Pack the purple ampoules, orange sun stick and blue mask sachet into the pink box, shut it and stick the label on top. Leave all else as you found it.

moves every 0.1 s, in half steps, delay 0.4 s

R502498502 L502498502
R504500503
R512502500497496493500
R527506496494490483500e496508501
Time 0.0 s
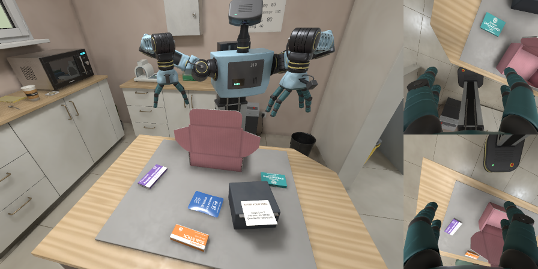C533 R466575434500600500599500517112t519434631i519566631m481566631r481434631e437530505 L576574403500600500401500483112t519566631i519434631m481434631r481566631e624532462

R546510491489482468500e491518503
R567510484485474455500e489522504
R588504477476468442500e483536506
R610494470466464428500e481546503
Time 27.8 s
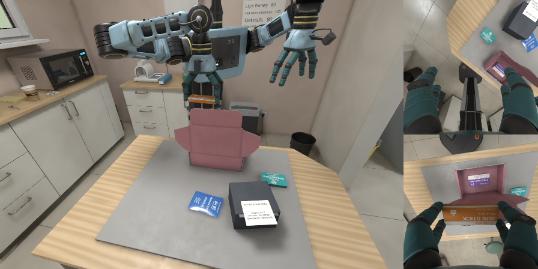C533 R503563403498600495595500468094t519445632i519555632m481555632r481445632e429516418 L572544400500600500411500454112t519566631i519434631m481434631r481566631e600502470

R534624503498490498500e543536472
R522580503e531522482
R512540504498496498500e518516491
Re507502497
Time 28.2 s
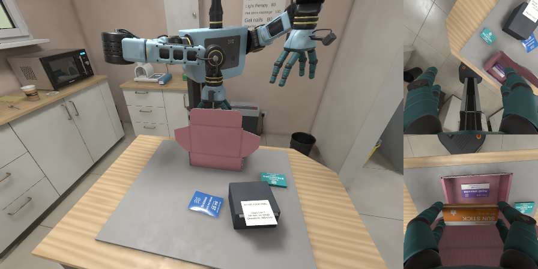C533 R511589405497600496597501475094t519445632i519555632m481555632r481445632e437521412 L572544400500600500411500454112t519566631i519434631m481434631r481566631e600502470

hold
hold
hold
R499522496
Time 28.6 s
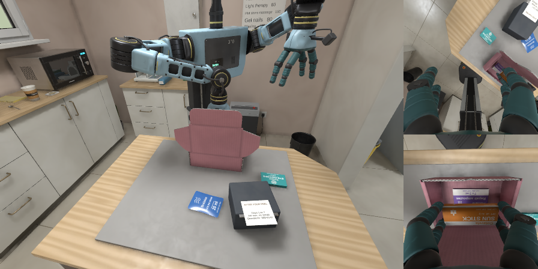C533 R513600405498600495597501478094t519445632i519555632m481555632r481445632e441524410 L572544400500600500411500454112t519566631i519434631m481434631r481566631e600502470

R497548491
R497570491
R499576496
R500568500
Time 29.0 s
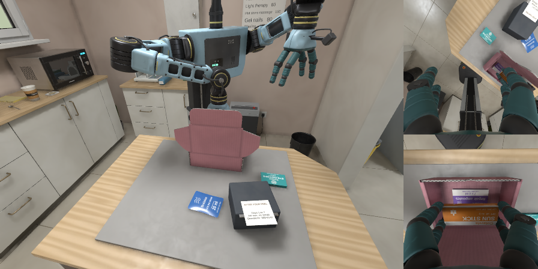C533 R514600404499600495598500478094t519445632i519555632m481555632r481445632e441524410 L572544400500600500411500454112t519566631i519434631m481434631r481566631e600502470

R500556502
R501544504
R499536504t500509502i500485502m500485502r500515502
R499522504t500503501i500495501m500495501r500505501
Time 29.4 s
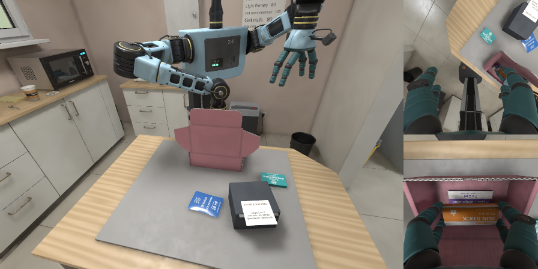C533 R513612403498600495598501478094t519445632i519555632m481555632r481445632e443529408 L572544400500600500411500454112t519566631i519434631m481434631r481566631e600502470

R500510502t500499500i500501500m500501500r500499500
Rt500497500i500503500m500503500r500497500
Rt500495500i500505500m500505500r500495500
Rt500490499i500510499m500510499r500490499
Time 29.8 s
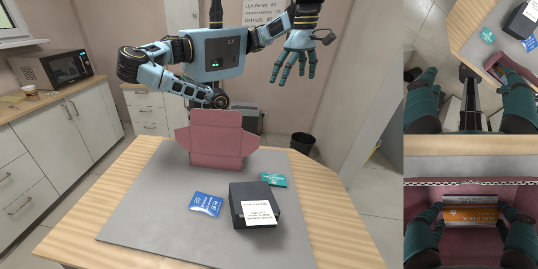C533 R513619403498600495598500478094t519444632i519555632m481555632r481444632e444532408 L572544400500600500411500454112t519566631i519434631m481434631r481566631e600502470

Ri500509499
Rt500495499
hold
hold
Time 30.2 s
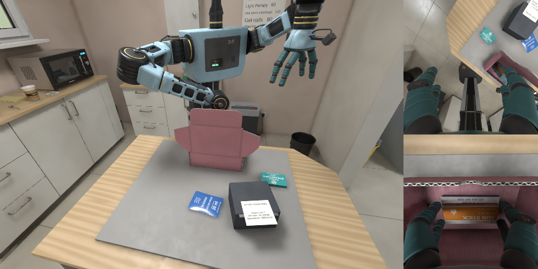C533 R513620403499600495598500478106t519438632i519561632m481561632r481439632e444532408 L572544400500600500411500454112t519566631i519434631m481434631r481566631e600502470

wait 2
R502474502
R501446504
R501412506e485464508
R502390512500502500500t500506500i500494500m500494500r500506500e484456510
R505368521500516500500e482450511
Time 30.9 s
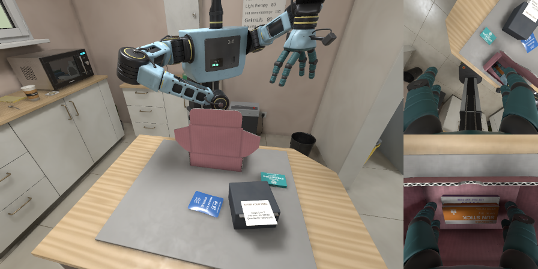C533 R513619403499600495598500478112t519433631i519567631m481567631r481432631e444532408 L572544400500600500411500454112t519566631i519434631m481434631r481566631e600502470

R508354529502536500500t500505500i500494500e486446512
R509342536502556500500t500505500i500495500m500495500r500505500
R509334536502568500500t500504500i500495500m500495500r500505500
R507328519502578498500t500504501i500494502m500493502r500507502
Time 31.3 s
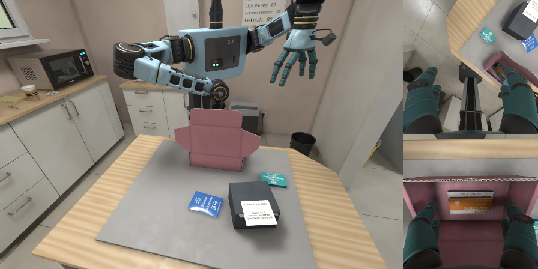C533 R513605404499600495597500477112t519436631i519565631m481565631r481435631e441525410 L572544400500600500411500454112t519566631i519434631m481434631r481566631e600502470

R505330493502584498500t500502500i500498500m500498500r500503500e508436515
R502346448502586498500t500505501i500492502m500492502r500508502e510446512
R498368407502582498500t500499499i500501499m500501499r500499499e521456505
R493404370502576498500t500499499i500501499r500499499e529474496
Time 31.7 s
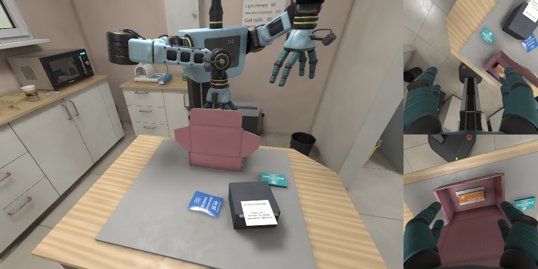C533 R514579409499600495586499448099t519442631i519558631m481558631r481441631e439516412 L572544400500600500411500454112t519566631i519434631m481434631r481566631e600502470

R487438346502570498500r500497499e538484490
R480486337500566500500e541500484
R473530342500564500500e539514480
R468578362498562500500e529528480
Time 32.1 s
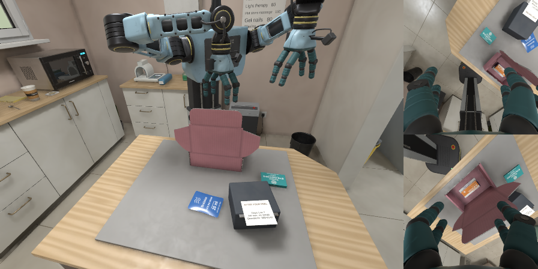C533 R515554399499600498552499415093t519445631i519554632m481554632r481446632e441508414 L572544400500600500411500454112t519566631i519434631m481434631r481566631e600502470

R465614385496558499500
R463642409496550499500
R462656428496544499500
R463664440496542499500
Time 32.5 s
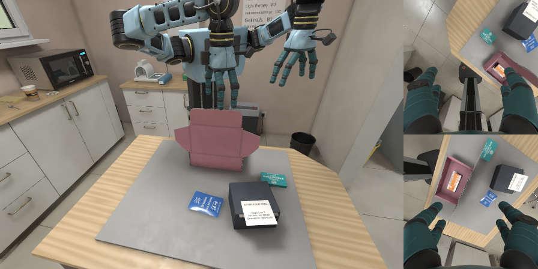C533 R512552373499600501516501401097t519443631i519556631m481557631r481444631e447509411 L572544400500600500411500454112t519566631i519434631m481434631r481566631e600502470

R466662446496540499500e517564484
R469650453496536499500e524556485
R473626462498530500500
R481584477496520499500
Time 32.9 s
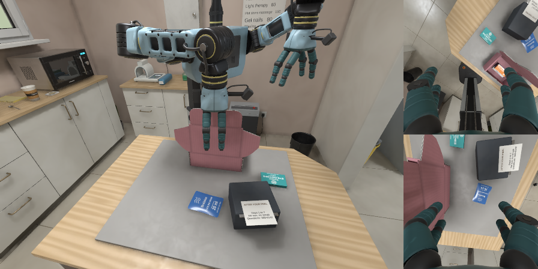C533 R506575357499600501487501401097t519443631i519556631m481557631r481444631e449519408 L572544400500600500411500454112t519566631i519434631m481434631r481566631e600502471

R489542490
hold
hold
hold
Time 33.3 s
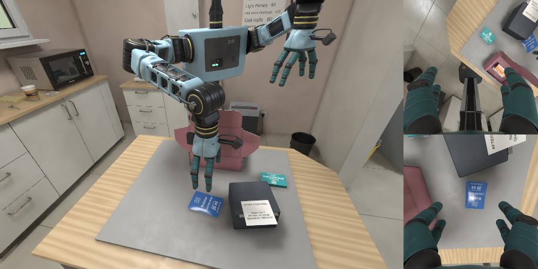C533 R501599349499600502468501405097t519443631i519556631m481557631r481444631e453528406 L572544400500600500411500454112t519566631i519434631m481434631r481566631e600502471

R500498502500500500500
hold
hold
hold
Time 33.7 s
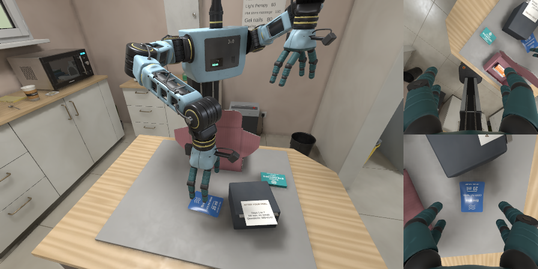C533 R500603348500600500465500406097t519443631i519556631m481557631r481444631e452528406 L572544400500600500411500454112t519566631i519434631m481434631r481566631e600502471

R501526504
R501554504
R501580504
R502586502500502500500
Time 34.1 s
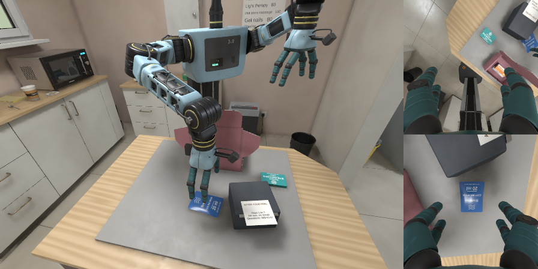C533 R500603347500600500465500406097t519443631i519556631m481557631r481444631e453528406 L572544400500600500411500454112t519566631i519434631m481434631r481566631e600502471

R502576502
R501562504t500504501i500497500m500496500r500503500
R501548504t500506501i500493501m500493501r500506501
R501538504t500503500i500497500m500497500r500503500
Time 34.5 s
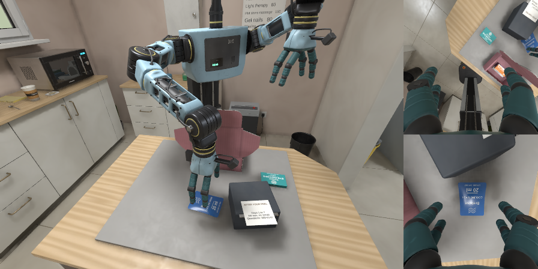C533 R500612348500600501465500406097t519443631i519556631m481557631r481444631e455534405 L572544400500600500411500454112t519566631i519434631m481434631r481566631e600502471

R501524504t500505500i500492501m500492501r500508501
Rt500499500i500501500m500501500r500500499
R499502504
Rt500506500i500495500m500496500r500503500
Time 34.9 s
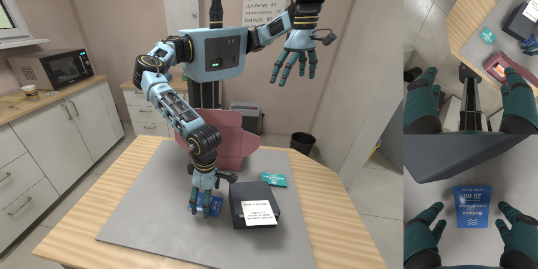C533 R500623348500600501464501407089t519447631i519553631m481553631r481447632e458539405 L572544400500600500411500454112t519566631i519434631m481434631r481566631e600502471

Rt500511500i500489500m500489500r500511500
Rt500511500r500512500
Rt500510500i500489500m500489500r500511500
Rt500499500i500501500m500497500r500504500
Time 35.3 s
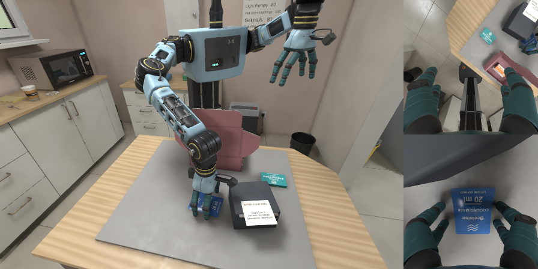C533 R500625348500600500464500407087t519448631i519551632m481552632r481448631e458540405 L572544400500600500411500454112t519566631i519434631m481434631r481566631e600502471

Rt500504500i500493500m500494500r500506500
Rt500509499i500485499m500485499r500514499
Rt500514499i500477498m500478498r500521498
hold
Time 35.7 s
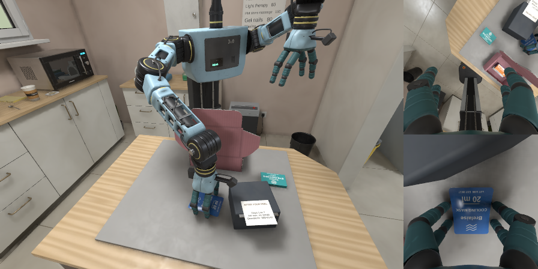C533 R500625348500600500464500407072t519457631i519545631m481545631r481457631e458540405 L572544400500600500411500454112t519566631i519434631m481434631r481566631e600502471

hold
hold
Ri500483499
hold
hold
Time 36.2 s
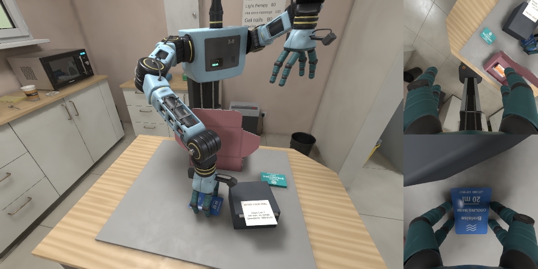C533 R500625348500600500464500407062t519462631i519540631m481540631r481462631e458540405 L572544400500600500411500454112t519566631i519434631m481434631r481566631e600502471

hold
R501474504t500508499i500485499m500486499r500514498e500486498
R501444504t500507499i500487499m500488499r500513498e490466500
R502396502t500506499i500489499m500489499r500512499
R499362504i500490499m500490499r500510499
R499350504t500505500i500491499m500491500r500509499
R499362506t500504500m500492500
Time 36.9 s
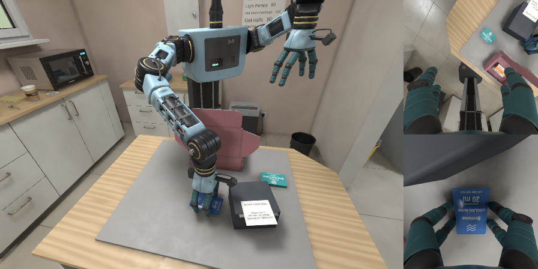C533 R500624348500600500464500407059t519463631i519538631m481538631r481463631e457537405 L572545400500600500411500454112t519566631i519434631m481434631r481566631e600502471

R501406504t500505500
R502450502t500507500i500487499m500488499r500513499
Rt500509499i500485498m500485498r500515498
hold
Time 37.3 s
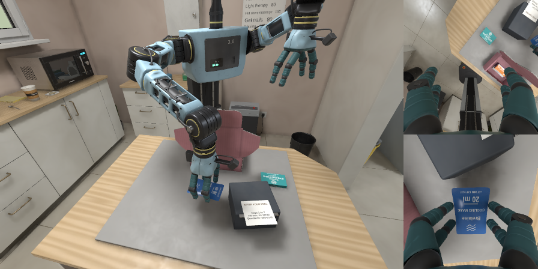C533 R500602348500600500464500407060t519463631i519539631m481539631r481463631e452528406 L572544400500600500411500454112t519566631i519434631m481434631r481566631e600502471

Ri500484498
Rt500508499i500486498
Rt500506500i500488499m500489499r500512499 B500500497
Rt500505500i500490499m500491499r500510499 B499502489
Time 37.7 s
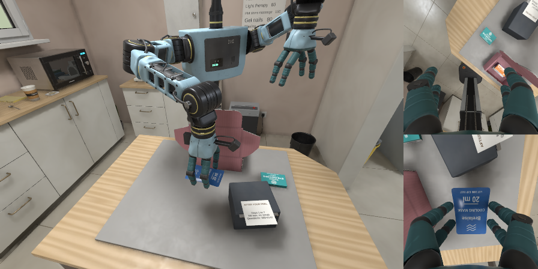C533 R500594347500600500464500407060t519463631i519539631m481539631r481463631e451526406 L572544400500600500411500454112t519566631i519434631m481434631r481566631e600502471

Rt500504500i500492500m500492500r500508500 B497505476
Ri500493500m500493500 B495507463
Rt500506499i500490499m500490499r500511499 B494509451
Rt500508499i500486498m500486498r500515498 B493511441
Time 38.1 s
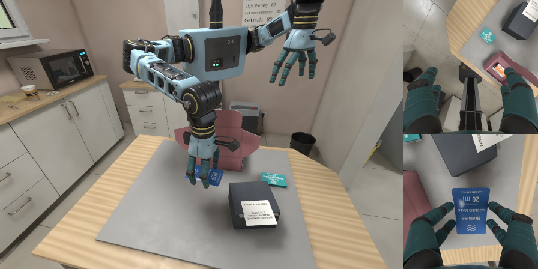C533 R498594348500600500463500407059t519463631i519538631m481538631r481463631e450526407 L571544399500600500410500455112t519566631i519434631m481434631r481566631e600502470

Rt500509499i500484498m500485498r500516498 B492513432
R501498504 B492514426
Ri500485499 B492515421
Rt500508499i500487499m500487499r500514498 B491516419
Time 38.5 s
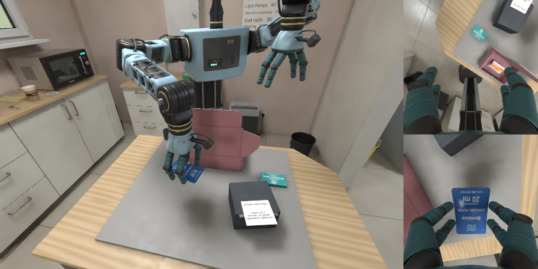C533 R479594355500600500451500413060t519462631i519539631m481539631r481462631e439526420 L558544396500600500405500467112t519566631i519434631m481434631r481566631e595502462

Rt500506499i500489499m500489499r500512498 B491515419
Rt500505500i500490500m500491500r500511499 B491515421
Rt500504500i500491499r500509499 B492514426
Ri500492499m500492499r500508499 B492513432
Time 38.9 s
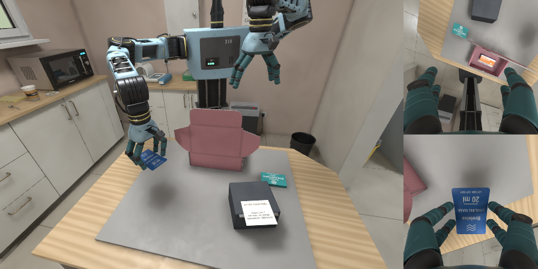C533 R448594372500600501433500426059t519463631i519538631m481538631r481463631e424526444 L534544395500600500401500489112t519566631i519434631m481434631r481566631e586502451

Rt500506500i500489499m500489499r500511499 B493511441
Rt500508499i500486498m500486498r500514498 B494509451
Rt500509499i500485498m500485498r500516498 B496507463
B497504476
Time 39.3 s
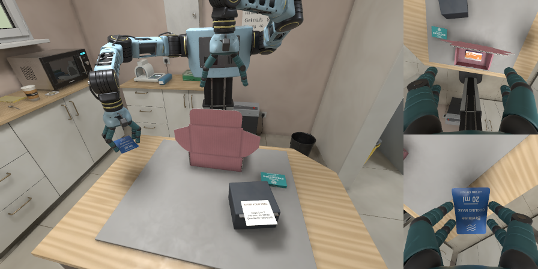C533 R423594395500600500419500442060t519462631i519539631m481539632r481463631e414526470 L512544399500600500401500511112t519566631i519434631m481434631r481566631e574502442

Rr500515498 B499502489
Rt500507500i500488499m500488499r500513499
Rt500506500i500490500m500490500r500511499
Rt500505500i500491500m500492500r500510499
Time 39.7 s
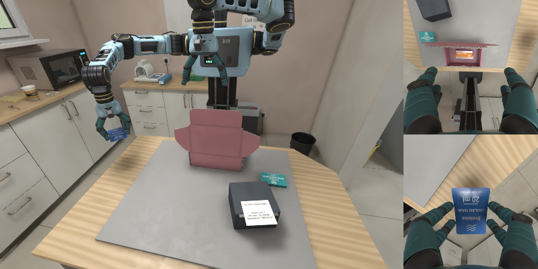C533 R412594409500600500413500451059t519463631i519538631m481538631r481463631e412526484 L501544403500600500402500522112t519566631i519434631m481434631r481566631e567502439

Rt500504500i500492500r500509499
Rt500506500i500489499m500489499r500511499
Rt500508499i500485498m500486498r500514498
Rt500509499i500484498m500485498r500515498
